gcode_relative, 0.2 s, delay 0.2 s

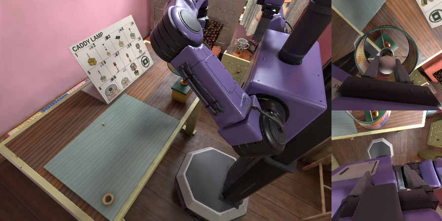R 147 -145 1166, 0 0 -100, 0 -100 0, 94. L 375 -117 1053, 0 0 -100, 53 -85 0, 43. Base. Camera 175 546 1436, 26 -58 -77, -89 -46 5

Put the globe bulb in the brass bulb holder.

T2 G91 G1 X0.7 Y-0.1 Z-0.7 A0.0 B0.0 C0.0 S30.8
